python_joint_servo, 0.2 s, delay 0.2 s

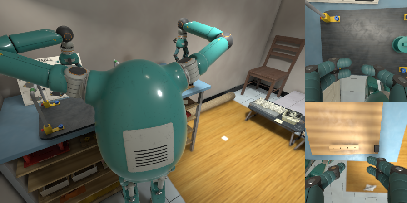R joints 94 88 -64 96 -76 102 -80, 454 -384 1090, 0 -1 -100, 38 -93 1, 45, tips 0 -31 145, 12 30 147, -12 30 146. L joints 109 103 -67 139 -69 97 -16, 306 315 1098, 14 13 -98, 24 -97 -10, 18, tips 0 18 129, 12 -17 131, -12 -17 131. Torso joints 467. Base. Camera -604 87 1466, 82 -20 -54, -25 -97 -1
right.servo_j([1.648, 1.535, -1.110, 1.676, -1.324, 1.772, -1.397])
right.gripper.move(0.045)
right.move_thumb(0.000, -0.031, 0.145)
right.move_index(0.012, 0.030, 0.147)
right.move_middle(-0.012, 0.030, 0.146)
left.servo_j([1.895, 1.799, -1.175, 2.417, -1.208, 1.690, -0.276])
left.gripper.move(0.018)
left.move_thumb(0.000, 0.018, 0.129)
left.move_index(0.012, -0.017, 0.131)
left.move_middle(-0.012, -0.017, 0.131)
torso.move(0.467)
base.move(0.000, 0.000, 0.000)

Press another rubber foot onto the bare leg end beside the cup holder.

right.servo_j([1.474, 1.555, -1.201, 1.551, -1.399, 1.561, -1.646])
right.gripper.move(0.044)
right.move_index(0.012, 0.031, 0.147)
left.servo_j([1.889, 1.797, -1.180, 2.414, -1.211, 1.685, -0.278])
left.move_middle(-0.012, -0.016, 0.131)
torso.move(0.468)
